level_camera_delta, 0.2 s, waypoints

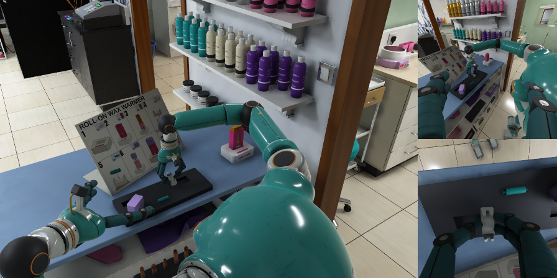R -148 827 1022, -1 100 -1, -87 -1 -48, 16, tips 0 -16 144, 12 17 146, -12 17 146. L -200 510 557, 39 28 88, 91 6 -42, 126, tips 0 75 145, 12 -74 147, -12 -74 147. Base. Camera 1752, 0 54 84, 100 1 0

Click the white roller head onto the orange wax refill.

R518462518500515500485t500526486i500479490m500478490 L500500500 B500500500
